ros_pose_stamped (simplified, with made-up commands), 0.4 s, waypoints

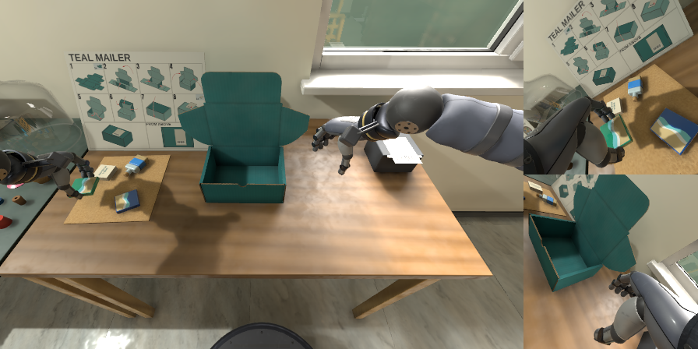R 518 -166 918, 4 2 -100, 87 49 4, 76, tips 15 1 124, 21 92 126, 4 92 125, -13 92 122, -28 94 108. L 492 472 846, 4 1 -100, -99 -16 -4, 53, tips 15 -13 124, 24 -80 125, 6 -80 125, -10 -42 58, -22 -41 52. Base. Head 0 49. Camera 128 0 1300, 66 0 -75, 0 -100 0
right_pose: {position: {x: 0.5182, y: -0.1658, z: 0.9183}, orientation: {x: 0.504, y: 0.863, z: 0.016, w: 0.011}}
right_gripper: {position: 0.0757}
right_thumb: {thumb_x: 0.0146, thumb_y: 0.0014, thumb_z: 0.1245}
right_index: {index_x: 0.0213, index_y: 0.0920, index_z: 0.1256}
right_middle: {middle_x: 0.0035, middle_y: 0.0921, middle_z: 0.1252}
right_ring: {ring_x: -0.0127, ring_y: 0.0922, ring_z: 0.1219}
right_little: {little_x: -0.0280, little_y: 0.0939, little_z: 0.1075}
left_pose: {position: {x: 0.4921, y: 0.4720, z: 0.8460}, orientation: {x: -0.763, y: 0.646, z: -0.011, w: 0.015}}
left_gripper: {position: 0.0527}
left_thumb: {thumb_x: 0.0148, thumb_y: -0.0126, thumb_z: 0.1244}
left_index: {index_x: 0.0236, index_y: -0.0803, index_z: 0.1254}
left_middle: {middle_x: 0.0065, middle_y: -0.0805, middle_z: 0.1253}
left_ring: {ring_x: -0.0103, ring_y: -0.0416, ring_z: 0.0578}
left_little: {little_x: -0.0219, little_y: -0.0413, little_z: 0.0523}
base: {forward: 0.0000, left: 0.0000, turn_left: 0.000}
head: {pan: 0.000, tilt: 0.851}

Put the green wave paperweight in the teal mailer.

right_pose: {position: {x: 0.5181, y: -0.1659, z: 0.9183}, orientation: {x: 0.504, y: 0.863, z: 0.016, w: 0.011}}
right_gripper: {position: 0.0753}
right_thumb: {thumb_x: 0.0146, thumb_y: 0.0015, thumb_z: 0.1245}
right_index: {index_x: 0.0213, index_y: 0.0922, index_z: 0.1256}
right_middle: {middle_x: 0.0035, middle_y: 0.0923, middle_z: 0.1252}
right_ring: {ring_x: -0.0127, ring_y: 0.0924, ring_z: 0.1219}
right_little: {little_x: -0.0280, little_y: 0.0942, little_z: 0.1076}
left_pose: {position: {x: 0.4991, y: 0.4271, z: 0.8539}, orientation: {x: -0.757, y: 0.653, z: -0.011, w: 0.015}}
left_gripper: {position: 0.0378}
left_thumb: {thumb_x: 0.0168, thumb_y: -0.0336, thumb_z: 0.1213}
left_index: {index_x: 0.0226, index_y: -0.0684, index_z: 0.1244}
left_middle: {middle_x: 0.0055, middle_y: -0.0706, middle_z: 0.1234}
left_ring: {ring_x: -0.0102, ring_y: -0.0424, ring_z: 0.0564}
left_little: {little_x: -0.0215, little_y: -0.0413, little_z: 0.0522}
